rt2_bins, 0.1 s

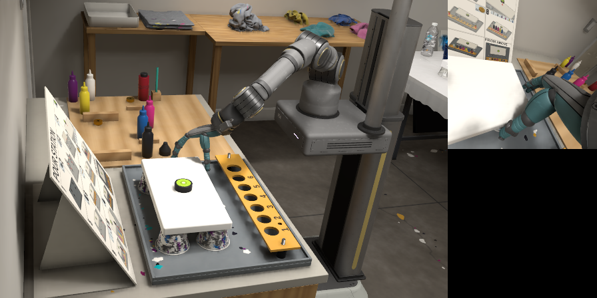R 580 356 74, 23 25 -94, 73 -68 0, 81, tips 13 -11 103, 18 89 104, 4 90 105. Base. Camera 878 1548 741, -27 -85 -45, -96 26 10

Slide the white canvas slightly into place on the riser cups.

0 129 129 128 128 128 128 0 128 128 128 128 128 128 128 128 128 128 128 128
